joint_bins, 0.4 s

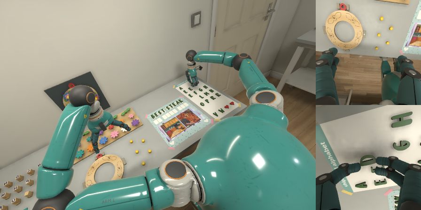R joints 107 69 -70 73 -87 91 41, 620 -328 22, -1 0 -100, -98 22 1, 27, tips 0 -24 129, 12 22 131, -12 20 130. L joints 106 101 -37 114 -60 115 -39, 385 339 235, 0 -1 -100, 0 -100 1, 126, tips 0 75 145, 12 -74 147, -12 -74 147. Torso joints 342. Base. Camera -43 298 717, 66 -30 -69, -55 -82 -17

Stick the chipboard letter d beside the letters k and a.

129 130 132 189 128 129 187 50 128 128 128 128 128 128 128 128 128 128 128 128 128 128 128 128 255 128 128 128 128 128 128 128 128 128 128 128 128 128
